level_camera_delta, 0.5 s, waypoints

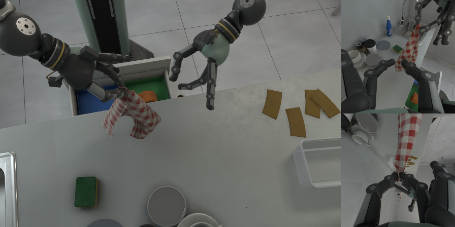R -77 595 290, 71 70 -10, -6 20 98, 0, tips 0 -8 146, 23 77 145, 0 8 148, -23 86 142. L 67 617 331, -66 47 -59, -66 0 75, 12, tips 0 16 145, 23 -103 129, 0 -14 147, -23 -100 132. Base. Camera 1786, 7 93 36, 100 -7 0

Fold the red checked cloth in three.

R497465509510531560501t500516493i500501500m500477488r500503497 L508542517512491516515t500508500i500500500m500492500r500496496 B500500500
